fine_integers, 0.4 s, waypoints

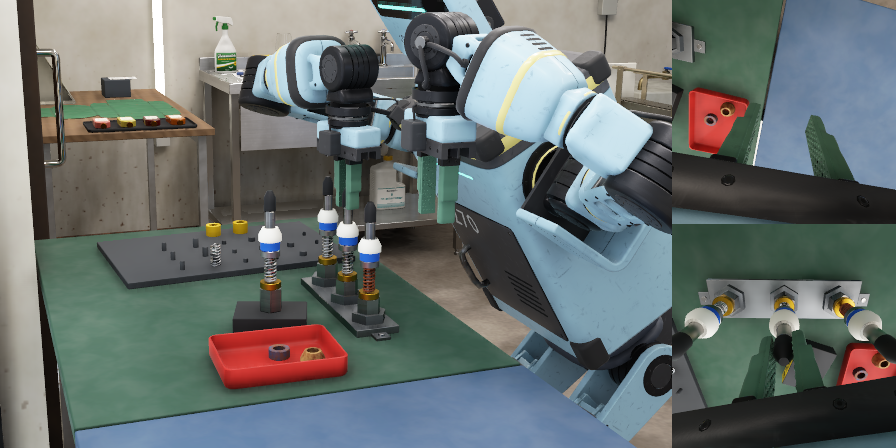R 350 -1 179, 0 0 -100, -23 97 0, 17. L 354 323 242, 0 1 -100, 1 100 1, 46. Base. Camera 882 1385 531, -34 -91 -25, -94 35 1
34979,-118,17950,3701,-31169,38,1689,35410,32278,24170,127,31380,145,4561,0,0,0

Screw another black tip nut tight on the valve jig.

34981,-119,18050,-10270,-29653,38,0,35416,32263,24174,127,31379,146,4561,-2,-10,0
